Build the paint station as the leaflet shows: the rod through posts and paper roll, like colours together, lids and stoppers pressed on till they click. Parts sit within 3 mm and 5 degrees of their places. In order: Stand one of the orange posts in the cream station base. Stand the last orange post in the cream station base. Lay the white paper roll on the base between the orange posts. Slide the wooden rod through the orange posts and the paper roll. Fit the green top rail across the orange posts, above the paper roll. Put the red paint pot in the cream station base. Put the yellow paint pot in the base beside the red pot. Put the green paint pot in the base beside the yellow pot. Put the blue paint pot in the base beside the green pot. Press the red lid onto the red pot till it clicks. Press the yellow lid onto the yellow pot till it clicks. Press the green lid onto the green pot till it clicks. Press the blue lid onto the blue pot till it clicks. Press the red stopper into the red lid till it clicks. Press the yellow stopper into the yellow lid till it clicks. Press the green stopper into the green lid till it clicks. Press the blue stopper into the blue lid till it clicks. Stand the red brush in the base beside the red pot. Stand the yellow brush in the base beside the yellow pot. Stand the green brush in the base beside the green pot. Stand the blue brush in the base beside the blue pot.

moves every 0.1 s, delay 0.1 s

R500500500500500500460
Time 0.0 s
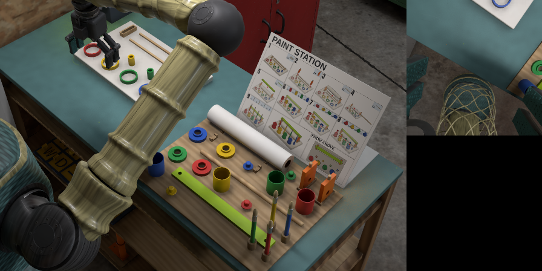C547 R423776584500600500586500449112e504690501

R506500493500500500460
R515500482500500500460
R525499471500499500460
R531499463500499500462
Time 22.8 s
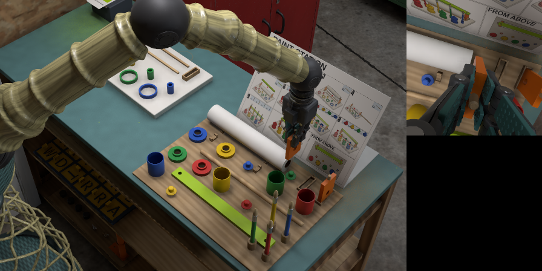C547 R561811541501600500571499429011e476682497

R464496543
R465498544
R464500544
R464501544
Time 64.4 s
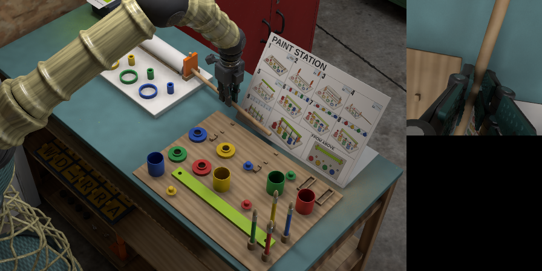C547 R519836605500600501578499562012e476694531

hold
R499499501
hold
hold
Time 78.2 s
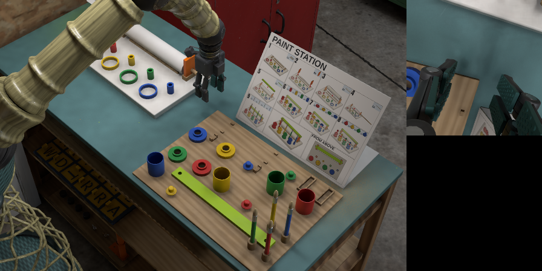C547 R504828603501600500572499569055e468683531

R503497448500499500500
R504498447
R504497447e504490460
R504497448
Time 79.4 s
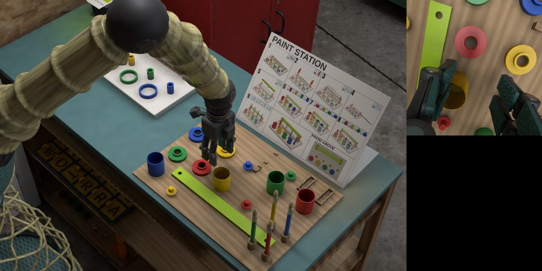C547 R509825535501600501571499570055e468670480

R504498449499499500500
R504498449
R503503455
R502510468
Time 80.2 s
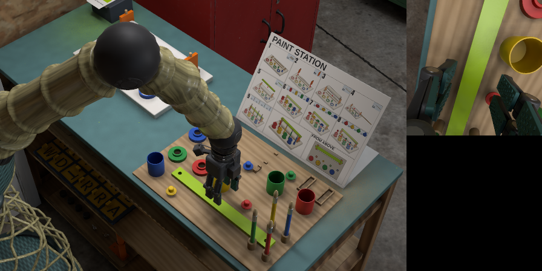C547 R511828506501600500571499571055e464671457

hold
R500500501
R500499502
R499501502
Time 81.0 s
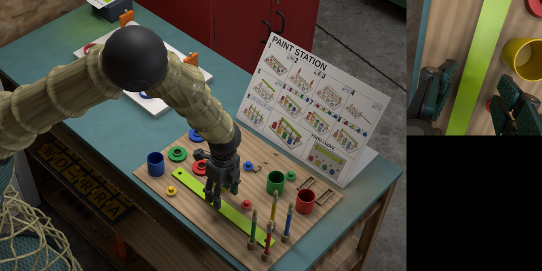C547 R511836506500600500571500571055e468675459

R499525500
R499515500
R499506500
hold
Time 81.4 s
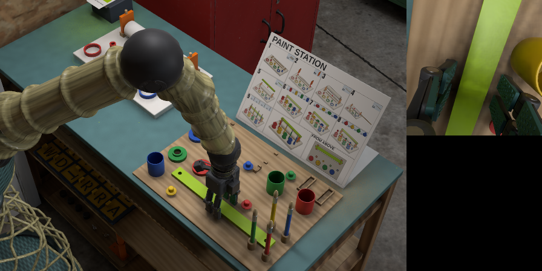C547 R511846506500600500571499571055e474681465

hold
R500499501500500500460
R500500501500500500460
R500500500500500500460
R499500500500500500461
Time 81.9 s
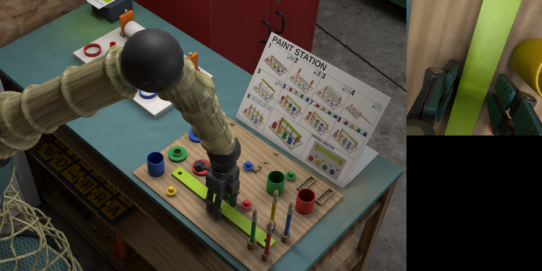C547 R512846506500600501571499571039e474681465

hold
R499499500
hold
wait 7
R500485501
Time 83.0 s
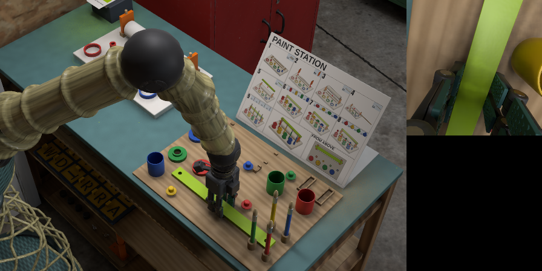C547 R511846506500600501571499571035e474681465

R500469501
R499455501
R498448501
R499445501
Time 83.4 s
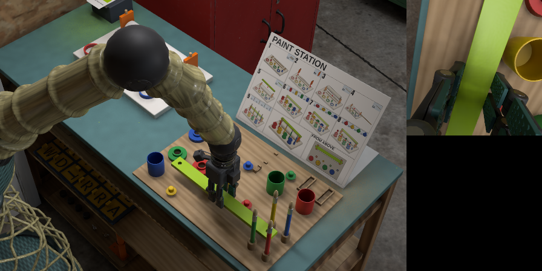C547 R511829507501600501571499571035e465672457

R500445501e469478473
R499446502e469481475
R498447504
R494452516
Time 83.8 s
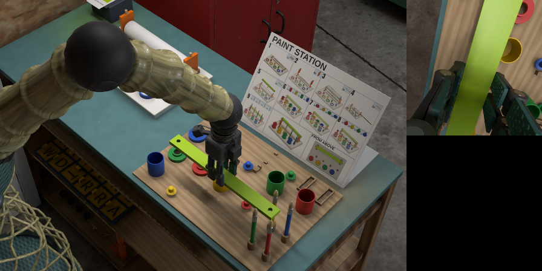C547 R511806507501600501571499571035e451663447

R490459530
R487472542
R485482548
R484491551
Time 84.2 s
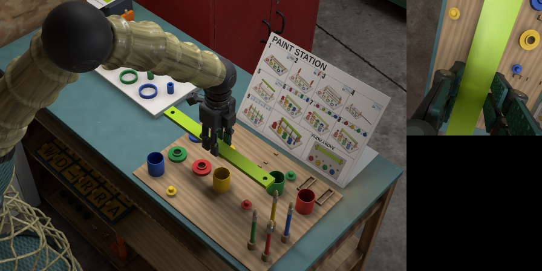C547 R507793521501600500571499571035e446657452

R484496552
R484500553
R484502553
R483504553
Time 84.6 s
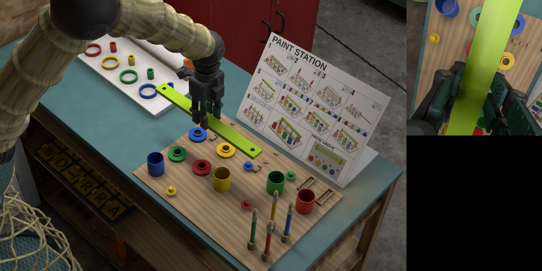C547 R499792546500600500571500570035e448653473

R482505553
R483505553501501500500e506503541
R484505552
R483505552
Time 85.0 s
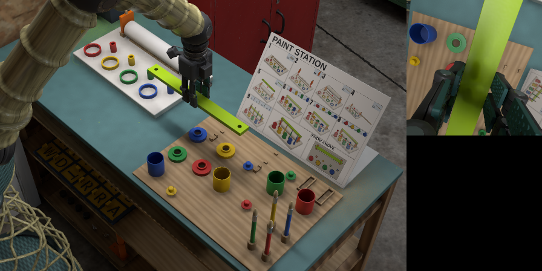C547 R493794565500600500571500570035e449653488

R483505552
R483505552
R484505552
R484505552
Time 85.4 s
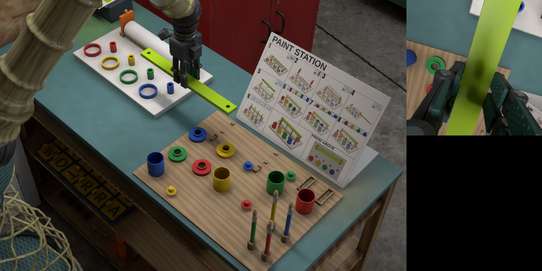C547 R486796588500600500572500570035e449655506

R484505551
R483505552
R483505552
R483506553
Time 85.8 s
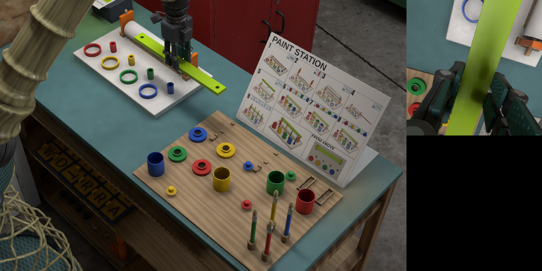C547 R479798610500600500572500570035e447659525

R484506552
R484505551
R484504551
R483505552
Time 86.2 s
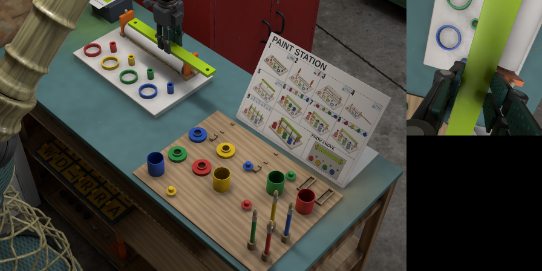C547 R472800632500600500572500570035e444665542

R483505552501501500500
R484506552
R484506551
R484511550
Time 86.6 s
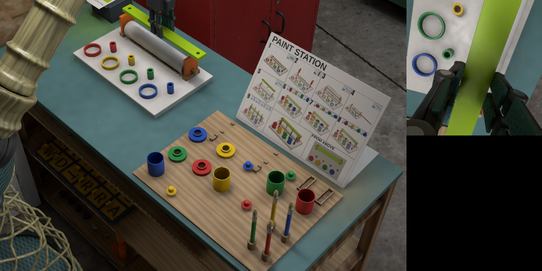C547 R465803655500600500572500569035e440674558

R485516546
R489522533
R494523519
R498515507
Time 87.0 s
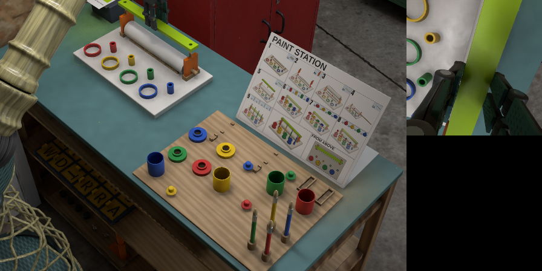C547 R460812672500600500572500569035e436688575

hold
hold
hold
hold
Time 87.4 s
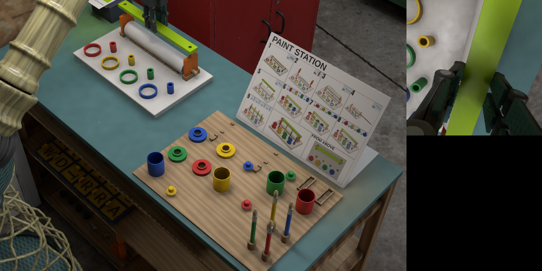C547 R460813673500600501572499569035e436688575

hold
R501500498
R502500498
hold
hold
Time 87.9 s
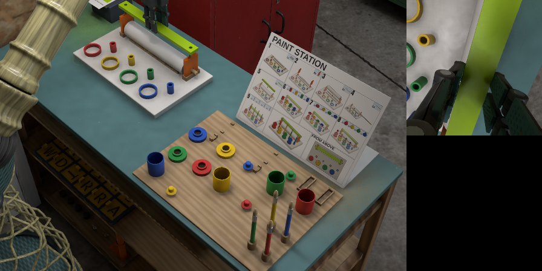C547 R460813672500600501572499569035e437688575

hold
R499504500
R499508500
R499509500
R499508500
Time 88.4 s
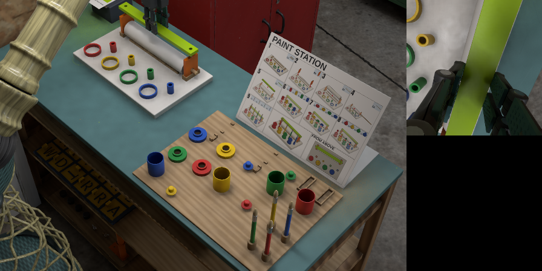C547 R460816672500600501572499569035e437690576

R500509500
R500511500
R499508500
R499503500
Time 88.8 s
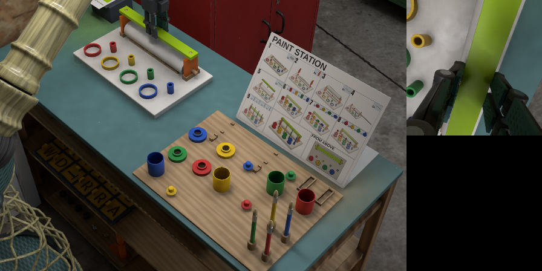C547 R460819672500600501572499569035e437691577

hold
hold
R500501500499500500520
hold
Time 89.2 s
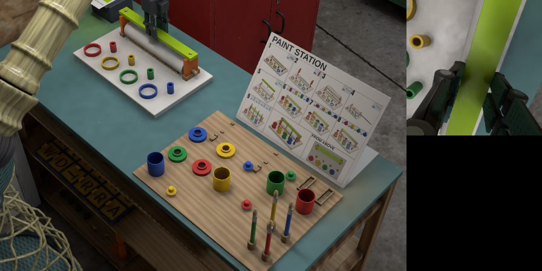C547 R460820672500600501572499569035e437692577

hold
hold
hold
R501500499
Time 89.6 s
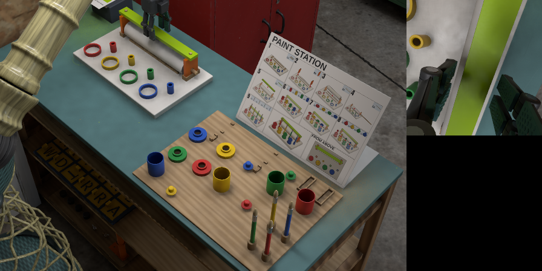C547 R460820672500600500572500569055e437692578

hold
hold
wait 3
R499499501
hold
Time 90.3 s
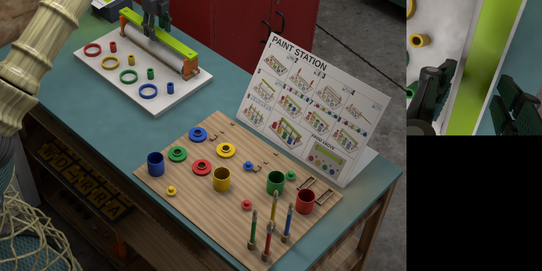C547 R460820672500600500572500569055e437692578

hold
R499500500
hold
R500498499
R504487494500501500500
R508477487500502500514
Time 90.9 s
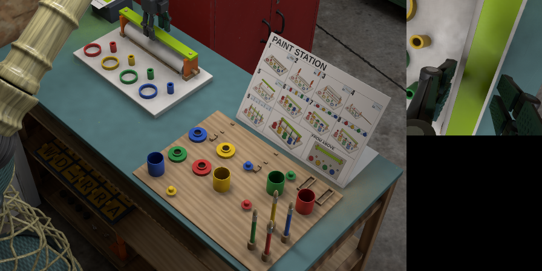C547 R460819672500600500572500569055e437691576

R518478474500504500500
R526487461500506500500
R531496454500507500500
R531500453499507500500
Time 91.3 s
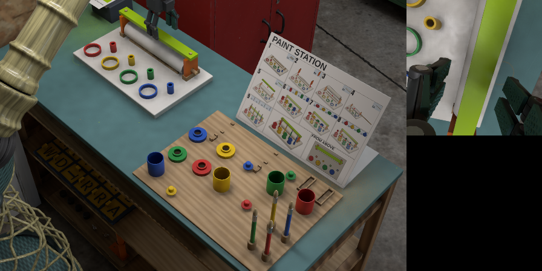C547 R467812662500600500576499565069e440683568

R531501453499507500500
R531501454500507500500
R532501453500507500500
R532501452499507500500
